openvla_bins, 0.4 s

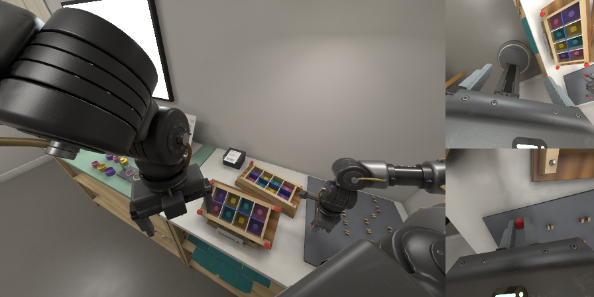R 367 311 596, 0 80 60, 47 -53 71, 18. L -90 147 317, 0 80 60, 91 -24 32, 110. Base. Camera 1548, 0 -80 -60

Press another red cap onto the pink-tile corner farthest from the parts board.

92 74 155 128 128 128 0 128 128 128 128 128 128 255 128 128 128
